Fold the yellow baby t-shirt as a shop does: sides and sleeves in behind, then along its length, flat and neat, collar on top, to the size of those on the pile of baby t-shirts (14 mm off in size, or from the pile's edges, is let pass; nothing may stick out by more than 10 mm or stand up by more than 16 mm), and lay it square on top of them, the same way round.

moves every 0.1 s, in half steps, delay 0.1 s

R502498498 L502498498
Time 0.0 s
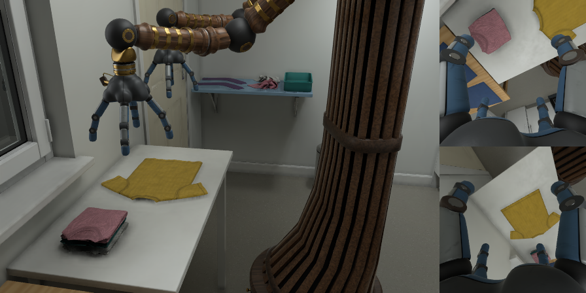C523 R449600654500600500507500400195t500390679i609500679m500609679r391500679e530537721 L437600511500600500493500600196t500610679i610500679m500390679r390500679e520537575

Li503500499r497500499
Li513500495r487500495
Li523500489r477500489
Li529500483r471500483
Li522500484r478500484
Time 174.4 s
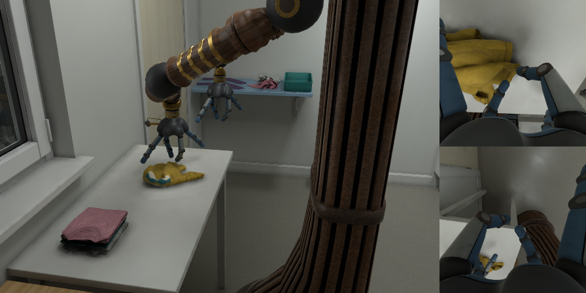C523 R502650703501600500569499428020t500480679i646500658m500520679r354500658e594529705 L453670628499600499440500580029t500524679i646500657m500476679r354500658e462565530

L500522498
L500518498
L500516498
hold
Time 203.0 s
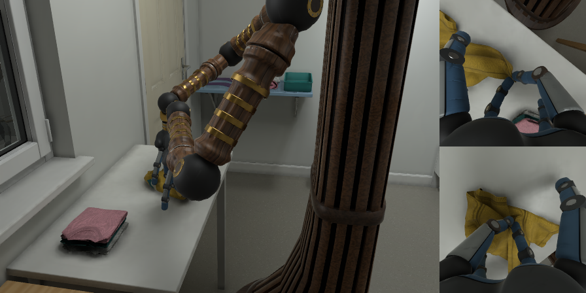C523 R453673603500600500587500451000t500489682i617500677m500507683r383500676e516568679 L468666548499600501592501461000t500511674i616500677m502492672r384500677e490601446

hold
Ri499500500
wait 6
R502492498
R502486498 L502496498
R502482498 L502494498
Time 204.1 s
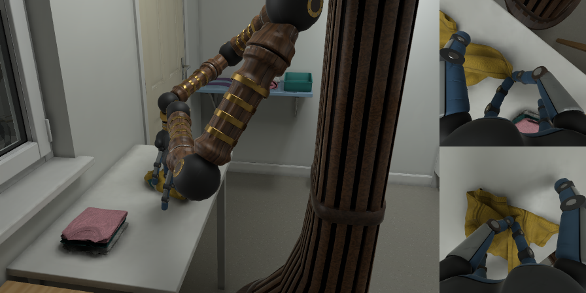C523 R454673603500600500587500451000t500489682i615500677m500507683r384500677e516568679 L468666548499600501592501461000t500511674i616500677m502492672r384500677e490601446

R500480498 L502494498498500498500
R497480496 L504494499
R497478494500498500500 L504494499500500500500
R497476494 L504494499
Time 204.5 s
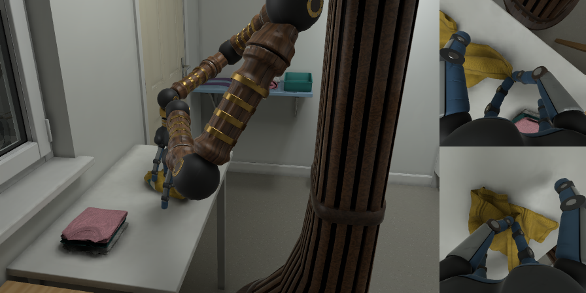C523 R453669602500600500587500451000t500489682i615500677m500507683r384500677e515566679 L468665548500600500592500461000t500511674i616500677m502492672r384500677e489601446

R495474493500498500500 L504494497
R493474491500496500500 L504492497
R491474491 L504492497
R491472491500496500500 L504492499
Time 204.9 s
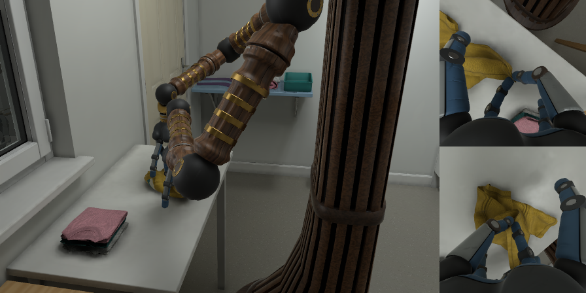C523 R452663601500600500588500453000t500489682i615500677m500507683r384500677e514564680 L468664548500600500592500461000t500511674i616500677m502492672r384500677e489601446

R490470489 L506492499
R488468488500496502500 L506492499
R485468484500494500500 L506492499
R481464479500492500500 L506492499
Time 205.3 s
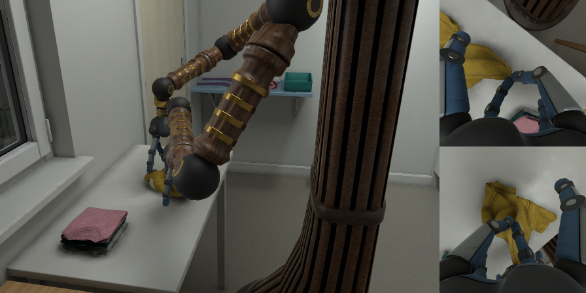C523 R449657599499600500590500456000t500489682i615500677m500507683r384500677e510561680 L469662548500600500592500461000t500511674i616500677m502492672r384500677e489601446

R474460474500490500500 L506490499500498500500
R469458468500488500500 L506488499
R466458463500486500500 L506490501500498500500
R465460459500486500500 L508492501
